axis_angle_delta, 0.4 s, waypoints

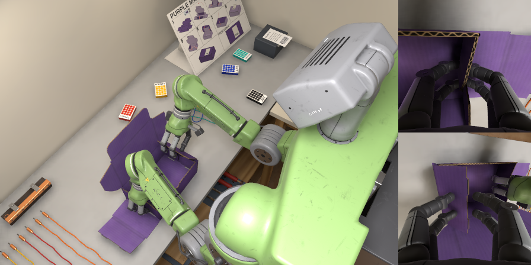R 491 -102 915, 0 37 -93, -1 93 37, 30, tips 18 -24 145, 18 22 145, -18 22 145, -18 -23 145. L 485 93 797, 1 12 -99, -1 99 12, 0, tips 18 -1 142, 18 -15 144, -18 -6 141, -18 8 142. Base. Camera 1 453 2043, 33 -48 -81, -83 -56 0

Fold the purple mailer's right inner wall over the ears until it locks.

right position: 0.0 3.4 -3.6; rotation: -1.00 0.02 0.00 10.2; gripper: 4.8; thumb: 0.0 -0.8 0.1; index: 0.0 1.0 0.2; middle: 0.0 1.0 0.1; ring: 0.0 -1.4 0.2
left position: 0.0 0.2 -0.9; rotation: 0.91 0.24 0.33 0.4; thumb: 0.0 -1.3 -0.8; index: 0.0 1.7 -0.6; middle: 0.0 1.1 -0.5; ring: 0.0 -1.2 -0.5
base: 0.0 0.0 0.0
